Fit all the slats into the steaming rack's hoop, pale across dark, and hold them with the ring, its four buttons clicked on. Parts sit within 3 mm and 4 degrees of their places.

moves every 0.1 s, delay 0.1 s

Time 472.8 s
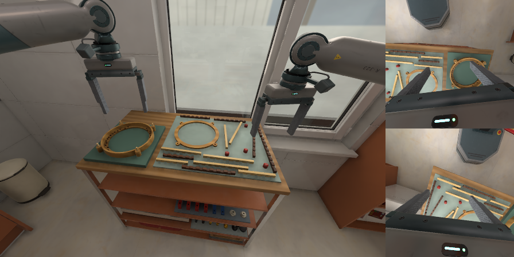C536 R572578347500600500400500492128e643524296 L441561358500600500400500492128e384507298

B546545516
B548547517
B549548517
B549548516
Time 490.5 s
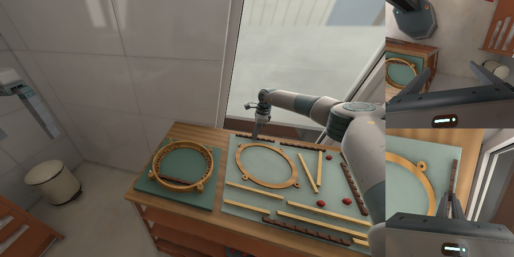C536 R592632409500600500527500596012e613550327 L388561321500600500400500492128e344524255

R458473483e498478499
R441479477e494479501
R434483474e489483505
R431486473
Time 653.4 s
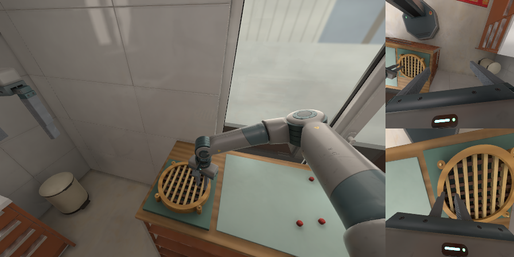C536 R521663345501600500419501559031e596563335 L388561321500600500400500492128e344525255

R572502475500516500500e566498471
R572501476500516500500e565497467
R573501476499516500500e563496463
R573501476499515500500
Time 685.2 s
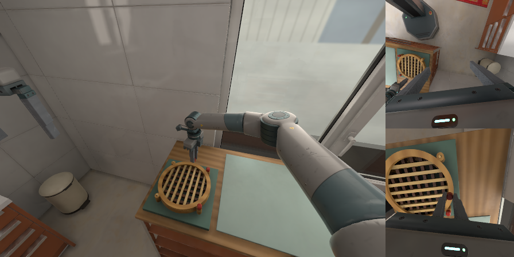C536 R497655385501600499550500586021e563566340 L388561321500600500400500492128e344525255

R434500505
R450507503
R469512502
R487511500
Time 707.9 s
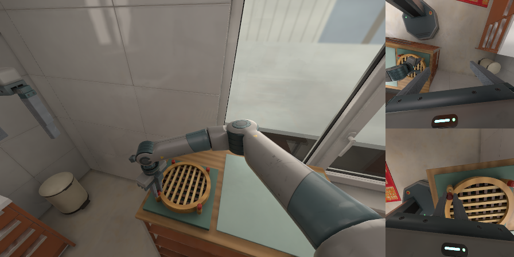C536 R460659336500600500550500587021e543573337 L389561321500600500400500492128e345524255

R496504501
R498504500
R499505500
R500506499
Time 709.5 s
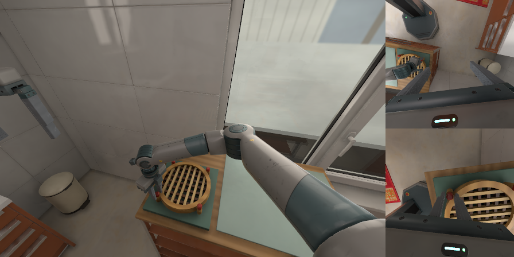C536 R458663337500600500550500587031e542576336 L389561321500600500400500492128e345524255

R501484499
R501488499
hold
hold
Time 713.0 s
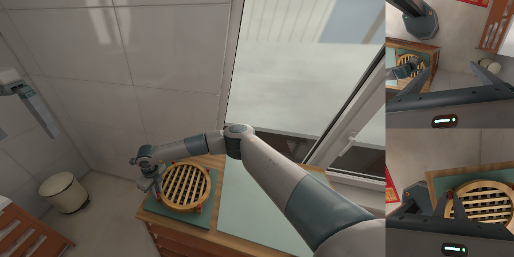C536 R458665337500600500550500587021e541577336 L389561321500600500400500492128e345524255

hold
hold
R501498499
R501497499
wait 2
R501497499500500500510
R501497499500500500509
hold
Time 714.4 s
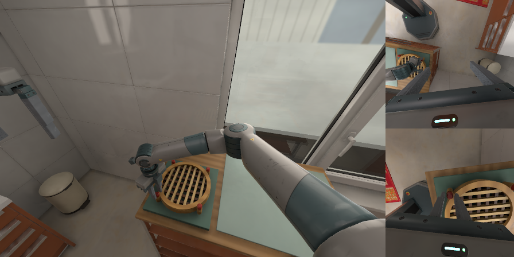C536 R458661337500600500550500587030e542574337 L389561321500600500400500492128e345524255

R518445497500500500515
R531445495
R543450495500500500500
R553457494
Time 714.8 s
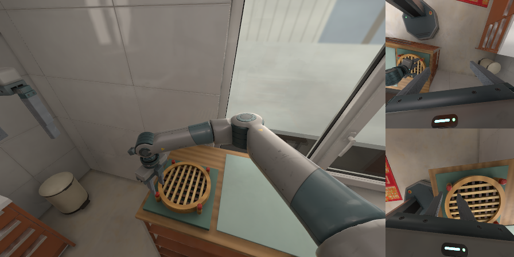C536 R465645336500600500550500587045e551563340 L389561321500600500400500492128e345524255

R558463493
R559468492e556477500 Le501500502
R552473493e549480499
R541480493
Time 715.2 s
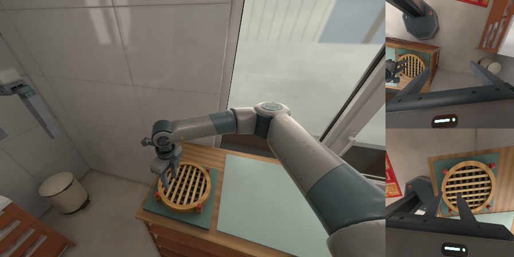C536 R484632334499600500550500587045e569555340 L389561321500600500400500492128e345524255

R527486496
hold
hold
hold
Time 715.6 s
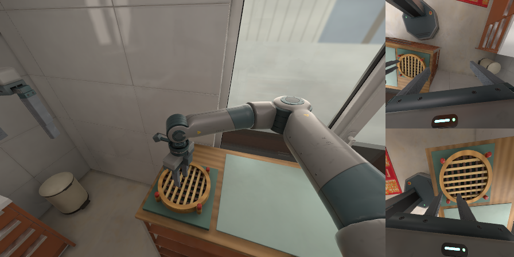C536 R490629334500600500550500587045e575553340 L388561321500600500400500492128e344524255

hold
hold
hold
hold
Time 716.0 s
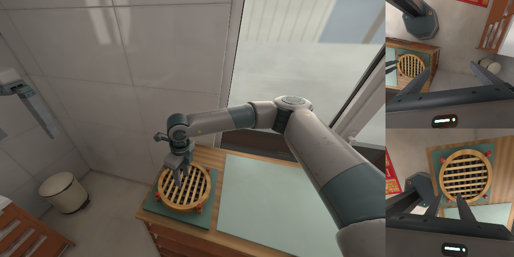C536 R490629334500600500550500587045e575553340 L388561321500600500400500492128e345524255

hold
hold
hold
hold
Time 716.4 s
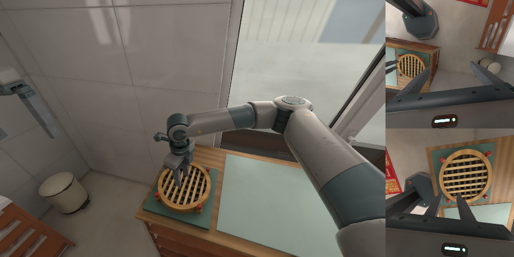C536 R490629334500600500550500587045e575553340 L388561321500600500400500492128e345524255

hold
hold
hold
hold
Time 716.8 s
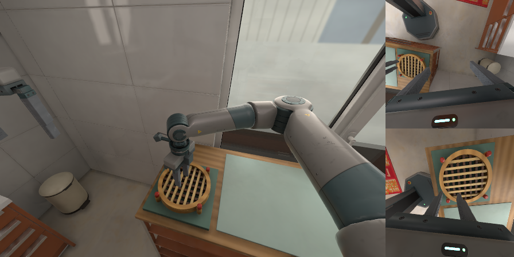C536 R490629334500600500550500587045e575553340 L388561321500600500400500492128e345524255

done
